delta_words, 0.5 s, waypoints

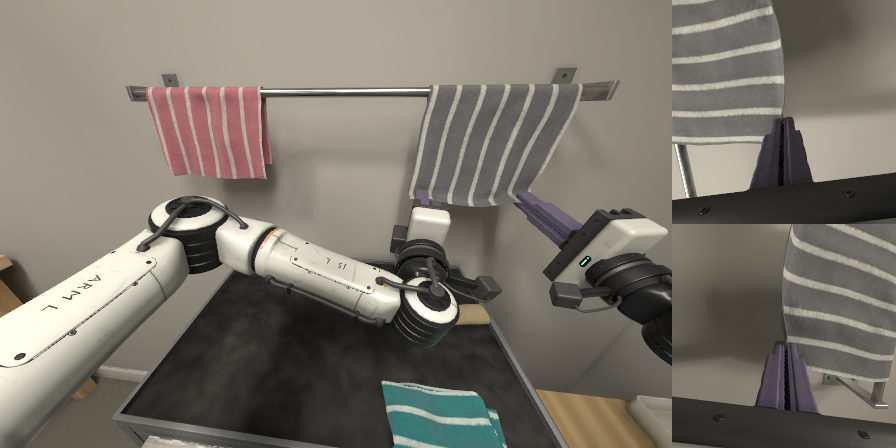R 361 161 399, -5 -19 98, -2 -98 -19, 2. L 171 164 423, 28 -17 94, 2 99 17, 2. Base. Head 15 28. Camera 1399, 0 47 88, 100 0 0

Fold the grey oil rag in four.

R left 7 up 2 near 11 tipnear 21 tipleft 2 open 1 L left 13 up 5 near 10 tipnear 20 tipleft 2 open 1 B500500500
